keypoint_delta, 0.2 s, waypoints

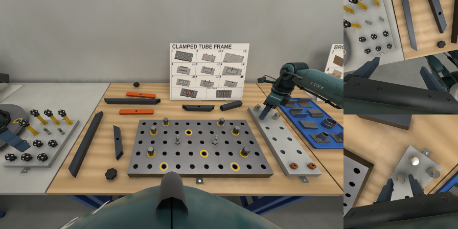R 436 440 450, 0 100 0, 71 0 70, 42. L -431 297 209, 0 100 0, 90 0 -44, 110. Base. Head 0 45. Camera 1351, 0 71 71, 100 0 0

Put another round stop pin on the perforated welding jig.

R500514499 L500500500 B500500500 E499500
